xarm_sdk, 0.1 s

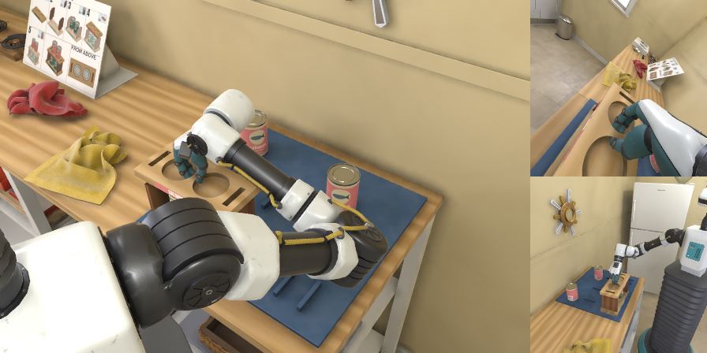R 430 -323 186, 0 0 -100, 91 42 0, 11, tips 15 37 124, 24 62 125, 7 63 126, -10 43 56, -22 42 51. Base. Camera -340 -112 894, 66 -32 -68, -47 -88 -3
arm.set_servo_cartesian([430.0, -323.3, 186.4, 179.8, -0.1, 114.8])
arm.set_gripper_position(93)
arm.move_thumb(14.7, 37.1, 124.4)
arm.move_index(23.8, 62.5, 125.4)
arm.move_middle(6.8, 62.7, 125.7)
arm.move_ring(-10.3, 43.2, 55.6)
arm.move_little(-21.8, 41.7, 50.6)
base.move(0.0, 0.0, 0.0)

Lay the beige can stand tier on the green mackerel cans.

arm.set_servo_cartesian([429.4, -323.0, 186.0, 179.8, 0.2, 114.5])
arm.set_gripper_position(2)
arm.move_thumb(16.9, 58.6, 115.9)
arm.move_index(22.2, 51.5, 121.7)
arm.move_middle(5.5, 51.5, 120.5)
arm.move_ring(-10.1, 42.6, 55.6)
arm.move_little(-21.4, 41.6, 50.5)
